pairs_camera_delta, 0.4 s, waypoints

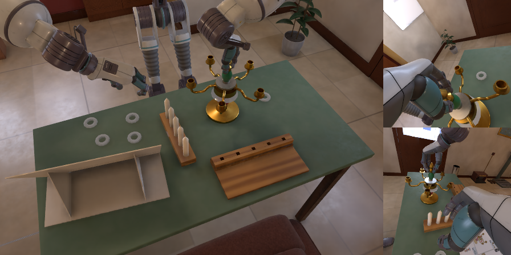R -209 -136 965, 7 33 94, 98 14 -12, 53, tips 22 21 153, 34 94 155, 9 95 155. L 133 -227 1054, 0 62 79, -39 73 -57, 16, tips 21 -38 152, 34 -75 155, 8 -73 154. Base. Camera 941, 0 -62 -79

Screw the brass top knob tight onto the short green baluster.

R: position x=+0 y=+1 z=+2 rotation rx=+0.1 ry=-0.1 rz=+0.1 grip=+1 thumb thumb_x=+0 thumb_y=-1 thumb_z=+0 middle middle_x=+0 middle_y=+1 middle_z=+0 | L: position x=+1 y=+0 z=-1 rotation rx=+0.0 ry=+1.5 rz=+2.0 grip=-15 thumb thumb_x=+3 thumb_y=-25 thumb_z=-8 index index_x=-3 index_y=+16 index_z=-7 middle middle_x=+0 middle_y=+11 middle_z=-5 | base forward=+0 left=+0 turn_left=+0.0
